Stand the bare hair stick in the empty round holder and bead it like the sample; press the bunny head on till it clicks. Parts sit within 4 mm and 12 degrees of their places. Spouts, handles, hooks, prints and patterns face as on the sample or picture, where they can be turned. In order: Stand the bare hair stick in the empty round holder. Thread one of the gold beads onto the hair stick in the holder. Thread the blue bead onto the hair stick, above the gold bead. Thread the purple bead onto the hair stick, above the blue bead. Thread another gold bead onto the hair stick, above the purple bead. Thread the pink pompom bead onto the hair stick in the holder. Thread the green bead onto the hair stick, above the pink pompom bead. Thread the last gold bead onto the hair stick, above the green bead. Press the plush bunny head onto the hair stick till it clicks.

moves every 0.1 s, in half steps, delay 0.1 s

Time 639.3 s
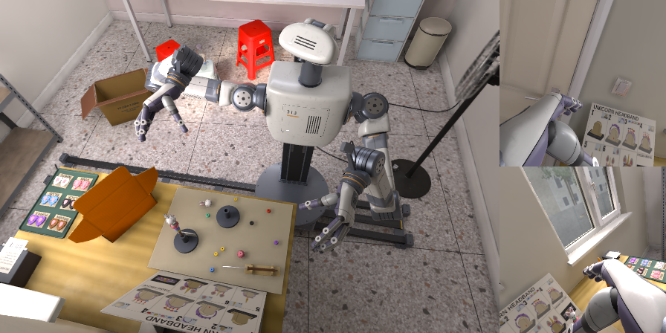C557 R432650375518551416403494476096t515488623i521606624m504606625r487607622l472604602e404681468 L529670314415546474484525596096t515512623i521394624m504394625r487393622l472396602e604728353

hold
R500498500 L500498500
R500492500e500492500 L500492500e500492500
R500484500e500484500 L500484500e500484500
R500476500e499476497 L500474500e500474500
R500468500e499470497 L500468500e502468501
R500460500e500460500 L500460500e500460500
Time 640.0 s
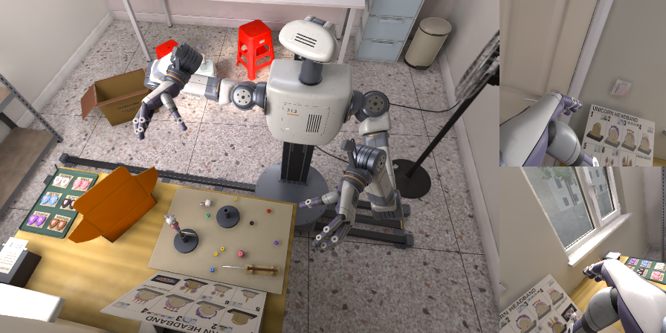C557 R432646375518551416403494476096t515488623i521606624m504606625r487607622l472604602e404676468 L528666314415546474484525596096t515512623i521394624m504394625r487393622l472396602e604723352

R500452500e502450505 L500454500e498454499
R500446500e503440511 L500446500e497448496
R500442500e504438509 L500442500e497444496
R502448501e503446504 L502448501e499448497
R500456500e499458497 L500456500e500456500
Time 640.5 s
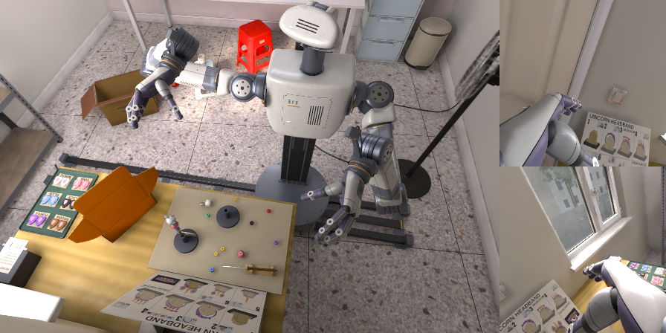C557 R432633375518551416403494476096t515488623i521606624m504606625r487607622l472604602e405662469 L528653314415546474484525596096t515512623i521394624m504394625r487393622l472396602e604711352

R500458500e499460497 L500458500e502458501
R500456500e498458499 L500458500e500458500
R500456500e500456500 L500458500e500458500
R500458500e500458500 L500458500e500458500
R500460500e498460499 L500458500e500458500
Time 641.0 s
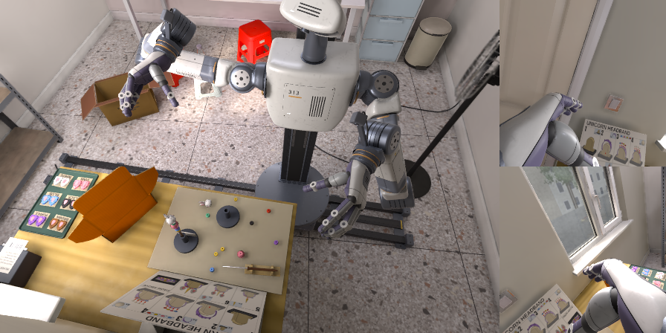C557 R432622375518551416403494476096t515488623i521606624m504606625r487607622l472604602e405652469 L529643314415546474484525596096t515512623i521394624m504394625r487393622l472396602e604700352

R500456500e501456503 L500456500e500456500
R500456500e500454500 L500454500e500456500
R500456500e499458497 L500456500e500456500
R500458500e499460497 L500458500e500458500
R500458500e500458500 L500460500e500458500
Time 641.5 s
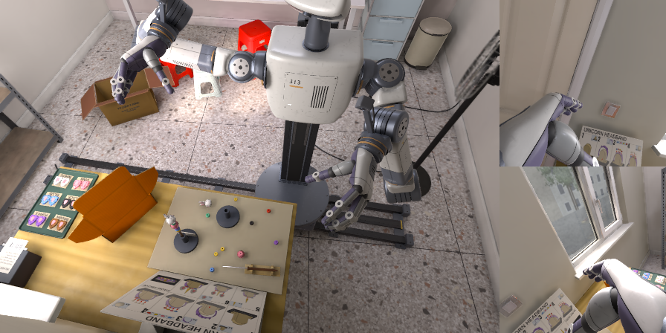C557 R432612375518551416403494476096t515488623i521606624m504606625r487607622l472604602e405641469 L529632314415546474484525596096t515512623i521394624m504394625r487393622l472396602e604690352

R500458500e501456503 L500458500e500458500
R500458500e500458500 L500456500e500458500
R500458500e500458500 L500458500e500458500
R500458500e500458500 L500458500e500458500
R500458500e500458500 L500460500e500460500
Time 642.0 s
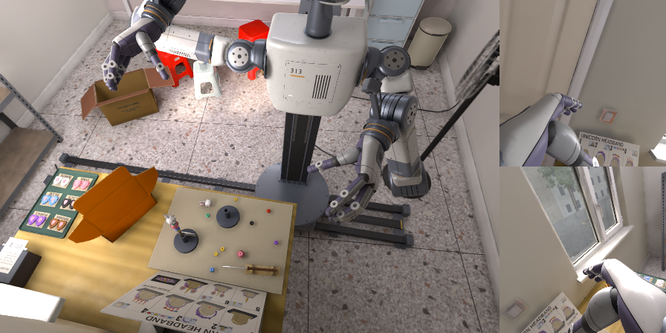C557 R432601375518551416403494476096t515488623i521606624m504606625r487607622l472604602e405630469 L528621314415546474484525596096t515512623i521394624m504394625r487393622l472396602e604679352

R500458500e500460500 L500460500e500460500
R500460500e500460500 L500460500e500460500
R500462500e500462500 L500460500e500460500
R500462500e498462499 L500460500e500460500
R500458500e500460500 L500458500e500458500
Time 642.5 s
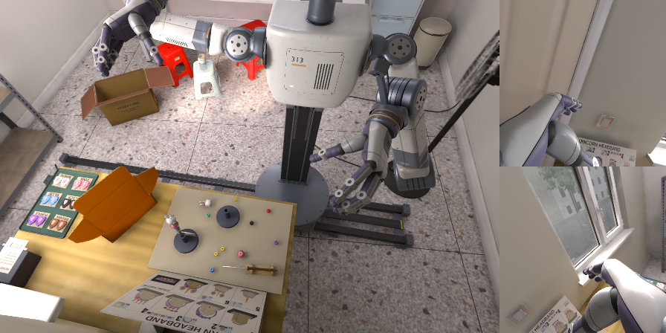C557 R432591375518551416403494476096t515488623i521606624m504606625r487607622l472604602e405620469 L528612314415546474484525596096t515512623i521394624m504394625r487393622l472396602e604669352

R500460500e499462497 L500460500e501460503
R500456500e500456500 L500456500e500456500
R500456500e500456500 L500456500e500456500
R500458500e500458500 L500458500e500458500
R500458500e500460500 L500460500e500460500
